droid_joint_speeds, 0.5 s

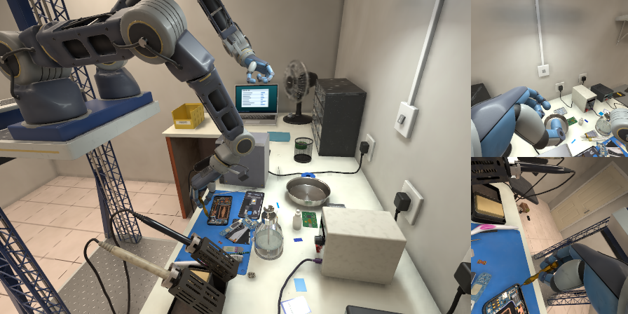R joints 8 79 24 86 140 -68 8, 584 -120 95, -10 0 -99, -86 -50 9, 0, tips 12 35 103, 20 50 105, 4 45 103, -9 32 49. L joints 27 39 8 112 -90 -44 96, 723 155 389, 0 -71 -71, -100 0 0, 13, tips 15 -21 90, 14 -58 91, 5 -37 62, -9 -34 55. Torso joints 723. Camera 813 -630 516, -21 87 -45, 98 20 -6

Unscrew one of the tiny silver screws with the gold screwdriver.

[0.00, 0.00, 0.00, 0.00, 0.00, 0.00, 0.00, 1.00, 0.000, 0.000, 0.000, 0.000, 0.000, 0.000, 0.000, 0.000, 0.000, 0.000, 0.000, 0.000, 0.00, 0.00, 0.00, 0.00, 0.00, 0.00, 0.00, 0.83, 0.000, 0.000, 0.000, 0.000, 0.000, 0.000, 0.000, 0.000, 0.000, 0.000, 0.000, 0.000, 0.000]
